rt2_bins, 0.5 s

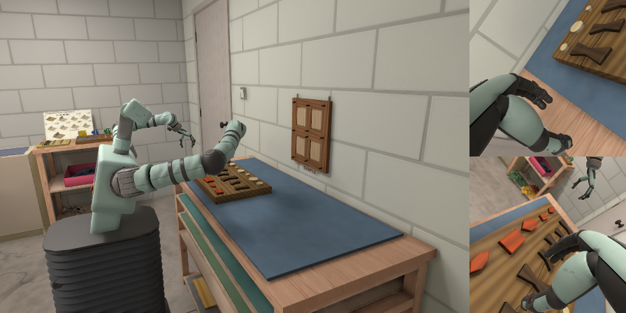R 550 -48 160, 1 3 -100, -9 100 3, 60, tips 12 3 104, 17 76 106, 4 76 105. L 495 457 144, 0 0 -100, -97 25 0, 50, tips 13 -8 104, 17 -71 106, 3 -71 105. Base. Camera 58 -1338 568, 37 89 -27, 92 -40 -3

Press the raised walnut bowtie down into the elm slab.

0 124 126 128 128 128 128 63 128 128 128 128 128 128 128 128 128 128 128 128 128 128 128 95 128 128 128 128 128 128 128 128 128 128 128 128
